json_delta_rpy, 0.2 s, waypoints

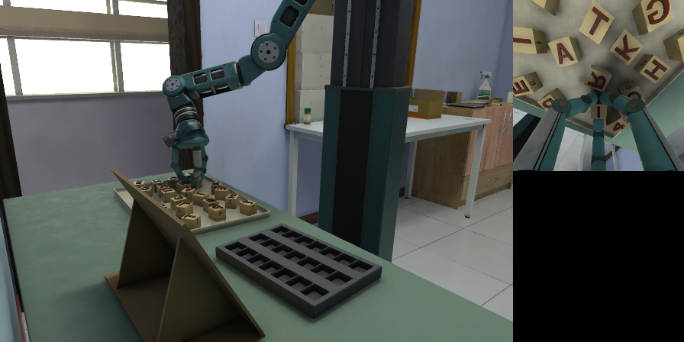R 376 -225 33, 0 0 -100, -20 -98 0, 24, tips 0 -11 153, 10 6 153, -33 19 153. Base. Camera 960 600 332, -69 -68 -27, -70 71 1

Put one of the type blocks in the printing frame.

{"arm": {"position": {"x": 0.0, "y": 0.0, "z": -0.1}, "grip": 0.05, "thumb": {"thumb_x": 0.0, "thumb_y": 4.5, "thumb_z": -2.1}, "index": {"index_x": -6.0, "index_y": -3.0, "index_z": -2.0}, "middle": {"middle_x": 11.0, "middle_y": -7.0, "middle_z": -3.0}}, "base": {"forward": 0.1, "left": 0.0, "turn_left": 0.0}}
